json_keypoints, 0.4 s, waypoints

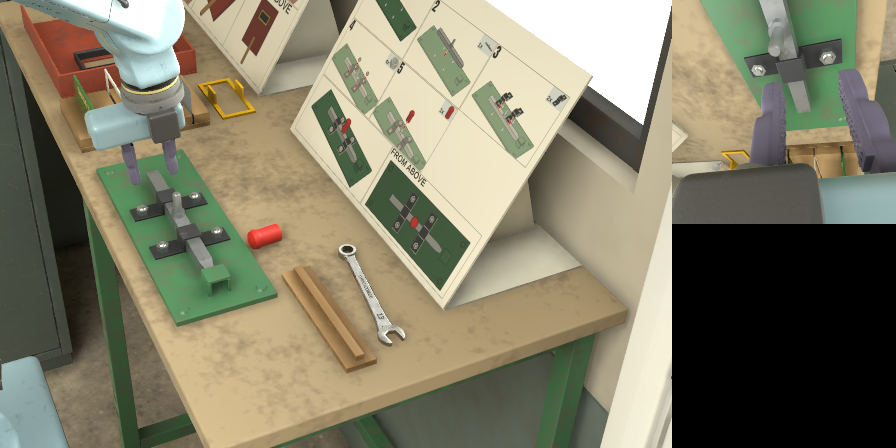R 373 234 1011, 9 1 -100, -100 5 -9, 33. Camera 111 -741 1667, 36 72 -60, 90 -43 2
{"arm": {"points": [362.4, 231.7, 1130.4, 399.1, 232.2, 1013.1, 346.2, 234.8, 1008.6]}}

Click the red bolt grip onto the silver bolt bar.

{"arm": {"points": [379.9, 202.6, 1131.8, 424.8, 222.1, 1019.1, 383.7, 189.7, 1009.7]}}
